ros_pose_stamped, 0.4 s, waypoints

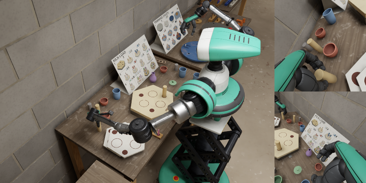R 385 -417 390, -17 29 -94, 86 51 0, 42, tips 15 18 124, 24 75 125, 6 75 126, -10 41 66, -22 39 59. L 562 388 81, -1 0 -100, -71 70 0, 23, tips 15 -25 125, 24 -63 126, 6 -64 126, -10 -40 66, -22 -39 59. Base. Camera -245 1083 1322, 43 -59 -68, -82 -58 -1
right_pose: {position: {x: 0.3850, y: -0.4168, z: 0.3896}, orientation: {x: -0.489, y: -0.855, z: -0.087, w: 0.150}}
right_gripper: {position: 0.0419}
right_thumb: {thumb_x: 0.0155, thumb_y: 0.0184, thumb_z: 0.1244}
right_index: {index_x: 0.0238, index_y: 0.0750, index_z: 0.1252}
right_middle: {middle_x: 0.0059, middle_y: 0.0754, middle_z: 0.1255}
right_ring: {ring_x: -0.0099, ring_y: 0.0405, ring_z: 0.0661}
right_little: {little_x: -0.0216, little_y: 0.0394, little_z: 0.0594}
left_pose: {position: {x: 0.5620, y: 0.3882, z: 0.0807}, orientation: {x: 0.386, y: -0.923, z: -0.001, w: 0.003}}
left_gripper: {position: 0.0234}
left_thumb: {thumb_x: 0.0149, thumb_y: -0.0250, thumb_z: 0.1249}
left_index: {index_x: 0.0241, index_y: -0.0630, index_z: 0.1259}
left_middle: {middle_x: 0.0061, middle_y: -0.0639, middle_z: 0.1259}
left_ring: {ring_x: -0.0102, ring_y: -0.0403, ring_z: 0.0664}
left_little: {little_x: -0.0218, little_y: -0.0395, little_z: 0.0593}
base: {forward: 0.0000, left: 0.0000, turn_left: 0.000}

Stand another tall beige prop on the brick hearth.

right_pose: {position: {x: 0.3851, y: -0.4164, z: 0.3887}, orientation: {x: -0.487, y: -0.856, z: -0.085, w: 0.150}}
right_thumb: {thumb_x: 0.0156, thumb_y: 0.0187, thumb_z: 0.1244}
right_middle: {middle_x: 0.0058, middle_y: 0.0755, middle_z: 0.1255}
right_ring: {ring_x: -0.0099, ring_y: 0.0406, ring_z: 0.0653}
right_little: {little_x: -0.0212, little_y: 0.0393, little_z: 0.0586}
left_pose: {position: {x: 0.5604, y: 0.3869, z: 0.0976}, orientation: {x: 0.386, y: -0.922, z: -0.001, w: 0.004}}
left_gripper: {position: 0.0067}
left_thumb: {thumb_x: 0.0158, thumb_y: -0.0378, thumb_z: 0.1218}
left_index: {index_x: 0.0229, index_y: -0.0586, index_z: 0.1242}
left_middle: {middle_x: 0.0061, middle_y: -0.0581, middle_z: 0.1236}
left_ring: {ring_x: -0.0102, ring_y: -0.0403, ring_z: 0.0634}
left_little: {little_x: -0.0208, little_y: -0.0395, little_z: 0.0563}
base: {forward: 0.0003, left: 0.0001, turn_left: 0.001}
